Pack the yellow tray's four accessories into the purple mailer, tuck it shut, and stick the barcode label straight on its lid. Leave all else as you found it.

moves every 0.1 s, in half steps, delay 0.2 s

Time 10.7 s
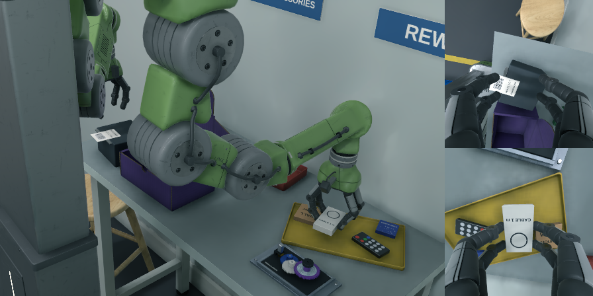C529 R568675500500600501417500555042t518471646i518529646m482529646r482471646e509618451 L426656588500600500561499579066t518541646i518459647m482459647r482541647e427614514

R383490524503506497500
R383490521504508498500
R384482519504508498500
R386474521506508497500
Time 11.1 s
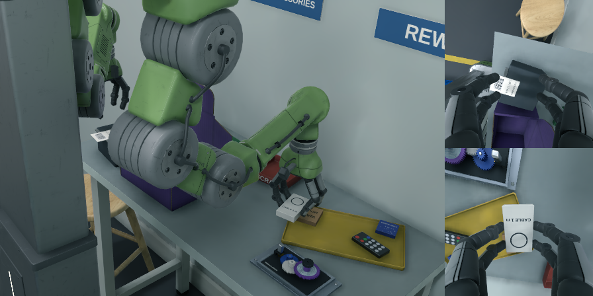C529 R545672505503600502419501558042t518471646i518529646m482529646r482471646e497620444 L425656588501600500561499579066t518541646i518459647m482459647r482541647e427614514

R387470522506508497500
R389470529504508498500
R390470536506508500500
R395474546507508498500
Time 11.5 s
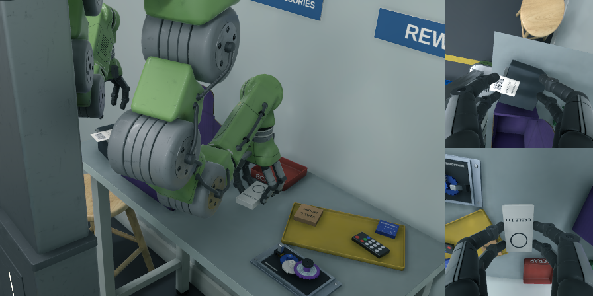C529 R522666510506600505422502563042t518471646i518529646m482529646r482471646e491620437 L425656588501600500561499579066t518541646i518459647m482459647r482541647e427614514

R399482556506506497500
R402488564504508498500
R407494571504508498500
R408500576507508498500
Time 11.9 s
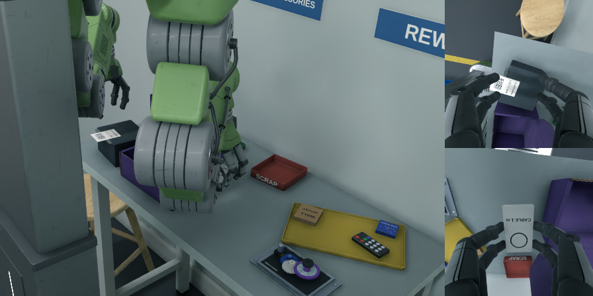C529 R502662522509599508426501567042t518471646i518529646m482529646r482471646e491620443 L425656588501600501561499579066t518541646i518459647m482459647r482541647e427614514

R411506578507508498500
R415520577507506498500
R421536574504506498500
R433558561
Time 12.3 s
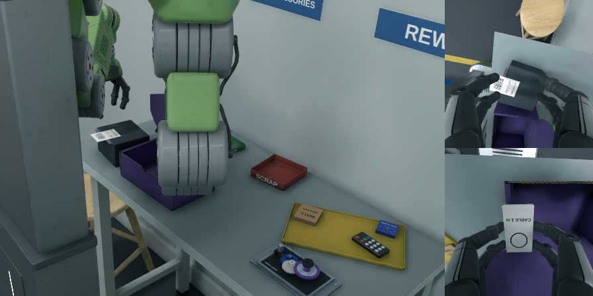C529 R484664538512599511430501571042t518471646i518529646m482529646r482471646e487621457 L425656589501600500561499579066t518541646i518459647m482459647r482541647e427614514

R451572545
R471574525504500501500
R487562510 L501498496
R496542502
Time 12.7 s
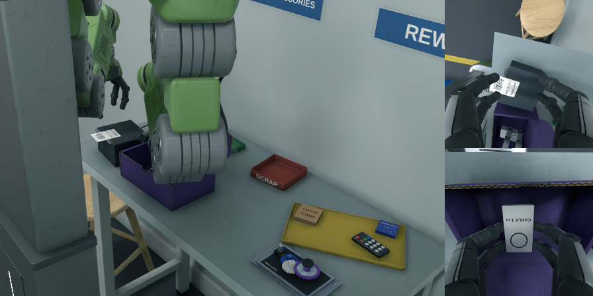C529 R473678548513599511431501572042t518471646i518529646m482529646r482471646e483624466 L425656589501600500561499579066t518541646i518459647m482459647r482541647e427614514

R500522497t500506498i500491498m500491498r500509498
Rt500502500i500497500m500497500r500503500
Rt500499500i500501500m500501500r500499500
R500500500t500499500i500501500m500501500r500499500
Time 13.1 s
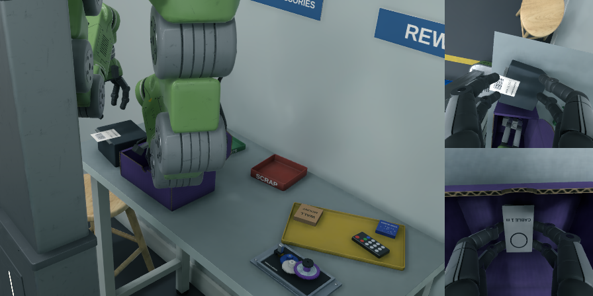C529 R473684548513598512431500572043t518470646i518529646m482529646r482470646e483625466 L426656588501600500561499579066t518541646i518459647m482459647r482541647e427614514

Rt500498500i500502500m500502500r500498500
Rt500498500i500502500m500502500r500498500
R500498497t500496500i500504500m500504500r500496500
Rt500496500i500504500m500504500r500496500
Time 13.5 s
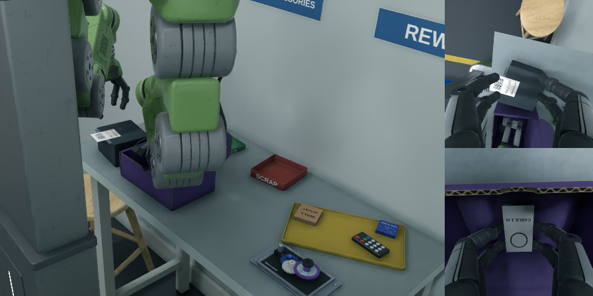C529 R473684548512598512431500572048t518468646i518532646m482532646r482468646e483625466 L425656588501600500561499579066t518541646i518459647m482459647r482541647e427614514

hold
Ri500502500m500502500
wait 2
R504462493 Lt500494500i500506500m500506500r500494500
R510426484 Lt500489500i500511500m500511500r500489500
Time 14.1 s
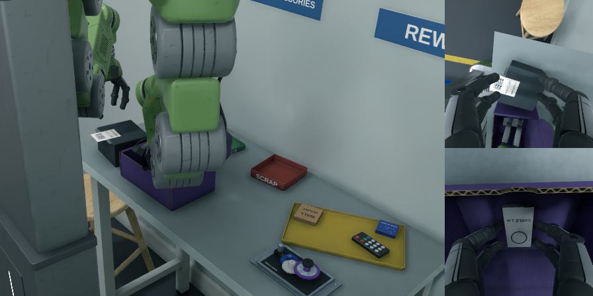C529 R473684548512598512431500572055t518464646i518536646m482536646r482465646e483625466 L425656588501600500561499579066t518541646i518459647m482459647r482541647e427614514

R526410467500500500500 Lt500488500i500512500m500512500r500488500
R544418448 Lt500491499i500514498m500514498r500486498
R561436434499494499500 Lt500499500i500501500m500501500r500499500
R572458428497488500500 Lt500495499i500507499m500507499r500493499
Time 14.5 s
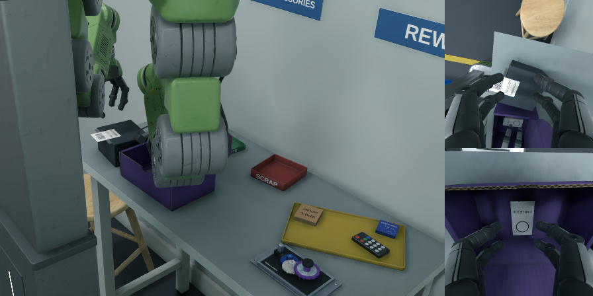C529 R477670544512598513431499572055t518464646i518536646m482536646r482464646e485623461 L425656589501600500561499579044t518530646i518470647m482470647r482530647e427614514

R576478429496478499500 Lt500500501i500498501m500498501r500502501
R579490435493468499500
R582498443493462499500
R585502449493460499500 Lt500501500
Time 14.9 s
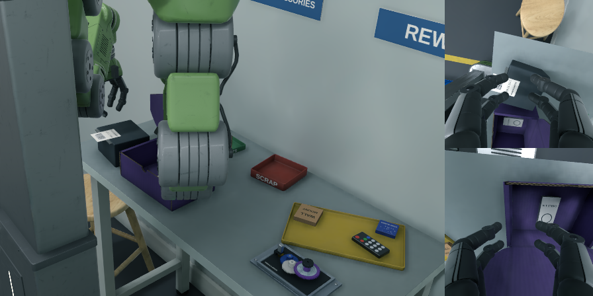C529 R491662530510599513423500563055t518464646i518536646m482536646r482464646e489623447 L426656588501600500561499579037t518527646i518474646m482474646r482526646e427614514

R588508451493460499500
R588510454493460499500
R590512458496460499500
R590512461496460499500
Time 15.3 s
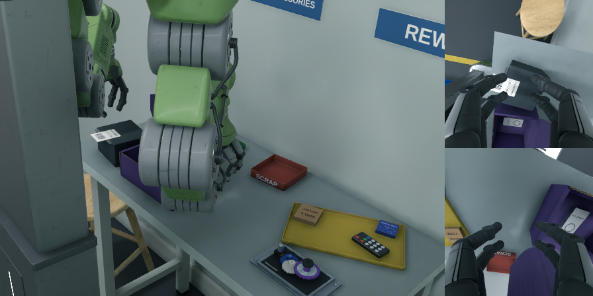C529 R508663520507599511408502539055t518464646i518536646m482536646r482464646e491621440 L425656588501600500561499579040t518528647i518472647m482472647r482528647e427614514

R590514464494460497500
R590514464494460497500
R590516464494462497500
R588514466496462499500
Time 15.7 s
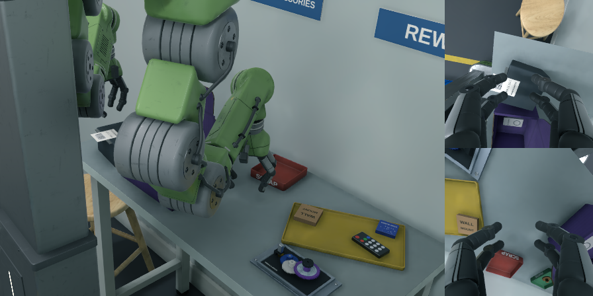C529 R527666513504600509401503511055t518464646i518536646m482536646r482464646e492620439 L426656588501600500561499579040t518528647i518472647m482472647r482528647e427614514

R588514466494460500500
R590512467493460499500
R591510465494460497500
R591508465494460497500
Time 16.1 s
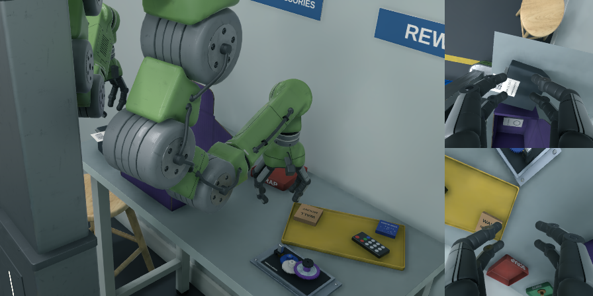C529 R547670505500600506402502480055t518464646i518536646m482536646r482464646e497618444 L426656588501600500561499579040t518528647i518472647m482472647r482528647e427614514

R590506464496460499500
R590504464496460499500
R590500464494462497500
R591498463494466497500
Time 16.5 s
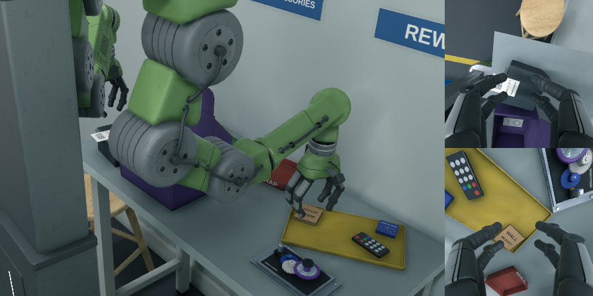C529 R564671499499600503410501456055t518464646i518536646m482536646r482464646e507616448 L426656588501600500561499579040t518528647i518472647m482472647r482528647e427614514

R595498461497478497500
R595502458
R578514467
R553526476
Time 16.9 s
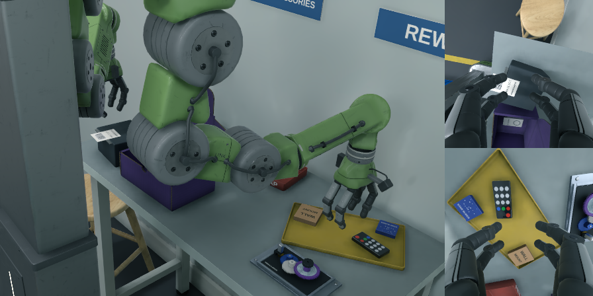C529 R583671491499600500421499439055t518464646i518536646m482536646r482464646e519612452 L426656588501600500561499579040t518528647i518472647m482472647r482528647e427614514

R525520488
hold
hold
hold
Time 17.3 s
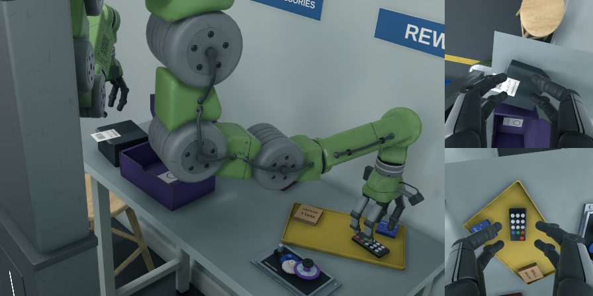C529 R594675487499600500421500439055t518464646i518536646m482536646r482464646e524612452 L426656588501600500561499579040t518528647i518472647m482472647r482528647e427614514

hold
R500500500
R500514500
R499536499500502500500
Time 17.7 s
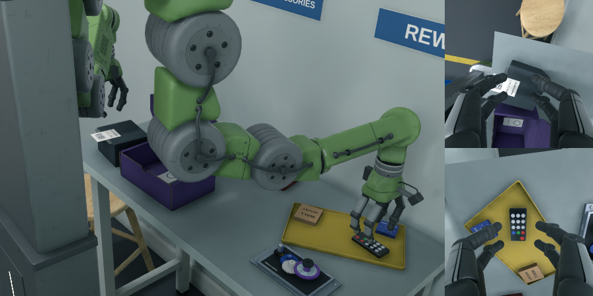C529 R593675487500600500421500439055t518464646i518536646m482536646r482464646e524612452 L426656588501600500561499579040t518528647i518472647m482472647r482528647e427614514

R496548499
R497544500
R499532501
R499520499
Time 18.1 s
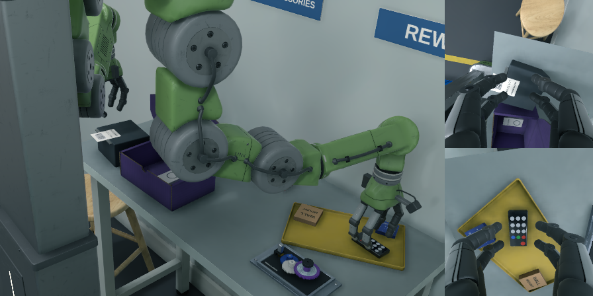C529 R593683487500600500420500440055t518464646i518536646m482536646r482464646e524615452 L426656588501600500561499579040t518528647i518472647m482472647r482528647e427614514

R499510499
Ri500499500
hold
Ri500499501m500499501r500500501
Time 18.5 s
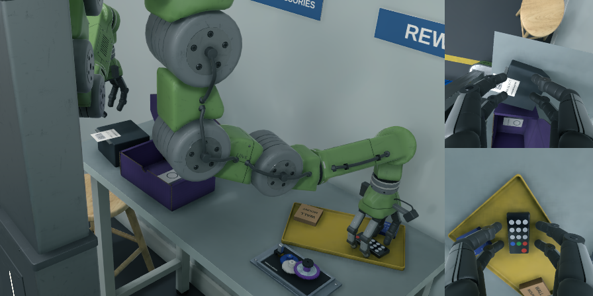C529 R593686487500600500420500440056t518464646i518536646m482536646r482465646e525616453 L425656588501600500561499579040t518528647i518472647m482472647r482528647e427614514

Rt500505500i500495500m500495500r500505500
Rt500511500i500489500m500489500r500511500
Rt500512500i500488500m500488500r500512500
Rt500510500i500488500m500488500r500511500
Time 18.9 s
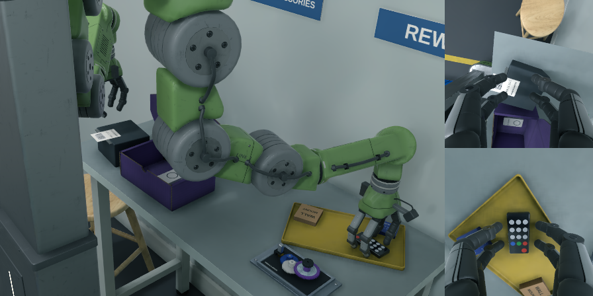C529 R593686487500600500420500440042t518472646i518530646m482530646r482470646e525616453 L426656588501600500561499579040t518528647i518472647m482472647r482528647e427614514

Rt500504500i500495500m500495500r500505500
Rt500501499i500497499m500498499r500502499
Rt500505498i500492498m500493498r500507498
Rt500509497i500487496m500488496r500512496
Rt500509497i500486496m500486496r500513496
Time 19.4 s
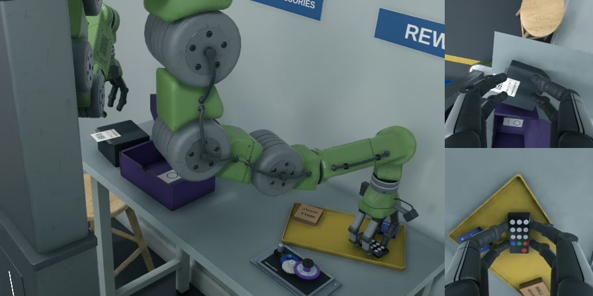C529 R593686487500600500420500440034t518476646i518527646m482526646r482475646e525616453 L426656588501600500561499579040t518528647i518472647m482472647r482528647e427614514

R497504497m500487497
Ri500487497r500512497
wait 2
R497494497e500492500
R497478497
R490448502
R475430506500502500500
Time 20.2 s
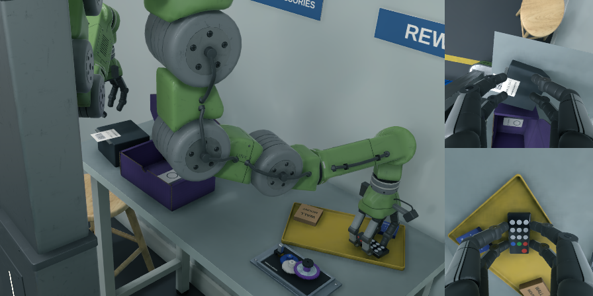C529 R593685487500600500420500440033t518476646i518526646m482525646r482476646e524615452 L426656588500600500561499579040t518528647i518472647m482472647r482528647e427614514

R442432517500506500500
R411454526500510500500
R393474531499522501500
R390484534500534503500
